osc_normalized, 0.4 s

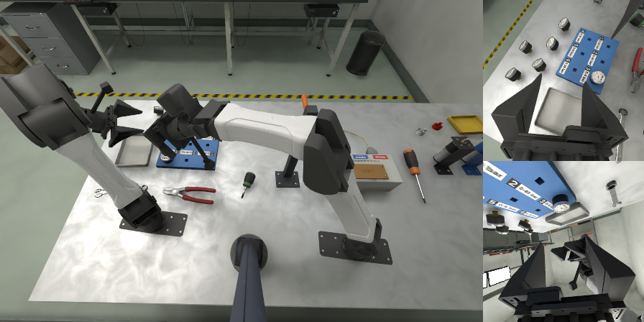R 267 270 125, 23 76 -61, -96 29 1, 75. L 345 407 132, 38 -66 -65, -92 -37 -16, 75. Camera -91 9 632, 54 7 -84, 13 -99 0

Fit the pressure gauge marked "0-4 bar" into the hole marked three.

[-0.006, -0.017, 0.013, -0.008, 0.003, -0.001, -0.98, 0.000, 0.000, 0.000, 0.000, 0.000, 0.000, -0.99]
